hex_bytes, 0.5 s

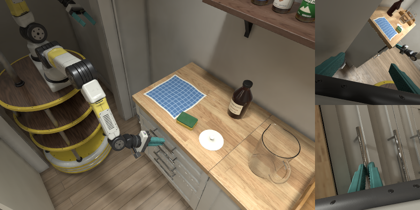R -1 986 597, 82 50 28, -40 85 -33, 12. L -466 655 1296, 69 57 -45, -26 -38 -89, 110. Camera 1018, -2 75 66, 100 2 0

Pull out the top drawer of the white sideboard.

934A7043580280C807FFF7F98127FD7FD7FE802000
